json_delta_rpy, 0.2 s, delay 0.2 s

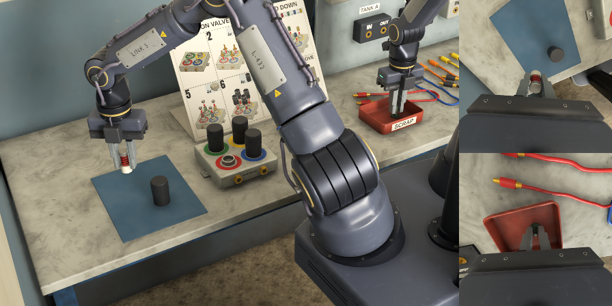R 477 -332 31, 0 1 -100, -18 -98 -1, 12. L 490 420 140, 0 0 -100, -59 -81 0, 23. Base. Camera -525 679 860, 73 -37 -57, -48 -88 -5

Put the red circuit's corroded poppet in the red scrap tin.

{"right": {"position": {"x": -0.1, "y": 0.0, "z": 5.4}, "rotation": {"roll": 0.0, "pitch": 0.0, "yaw": 0.5}, "grip": 0.21}, "left": {"grip": 0.00}}
